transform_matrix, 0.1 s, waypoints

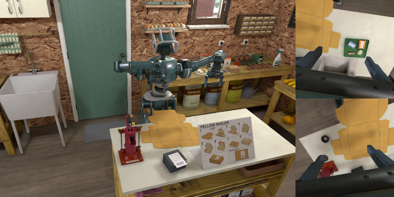R 394 -133 354, 0 0 -100, 0 100 0, 110. L 434 303 391, 0 0 -100, 0 100 0, 110. Base. Camera 1768 -471 1090, -85 17 -50, 18 98 3
right matrix: -1.000 0.001 0.000 0.394 0.001 1.000 0.000 -0.133 0.000 0.000 -1.000 0.354; gripper: 0.110
left matrix: -1.000 -0.002 -0.001 0.434 -0.002 1.000 -0.001 0.303 0.001 -0.001 -1.000 0.391; gripper: 0.110
base: 0.000 0.000 0.000

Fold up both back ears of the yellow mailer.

right matrix: -1.000 0.001 0.000 0.395 0.001 1.000 0.001 -0.133 0.000 0.001 -1.000 0.353
left matrix: -1.000 -0.002 -0.001 0.435 -0.002 1.000 -0.001 0.303 0.001 -0.001 -1.000 0.390
base: 0.001 0.011 -0.006
